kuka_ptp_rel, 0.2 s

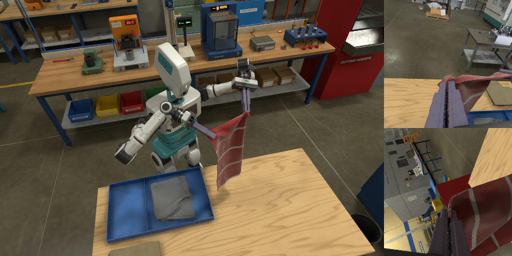R joints 114 46 -61 118 -108 80 -10, 500 -107 573, 87 36 -35, -46 28 -84, 3. L joints 113 43 -54 94 96 -80 39, 514 109 613, 65 -59 -48, -51 -80 31, 4. Torso joints 399. Base. Camera 1032 -651 1386, -56 44 -70, 65 76 -4

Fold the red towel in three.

R: PTP_REL {A1 2.72, A2 -1.74, A3 -0.46, A4 -1.82, A5 0.95, A6 3.35, A7 -2.36}
R: GRIP(0.0)
L: PTP_REL {A1 -0.84, A2 0.70, A3 1.02, A4 -0.15, A5 2.46, A6 -0.08, A7 3.77}
L: GRIP(5.4)
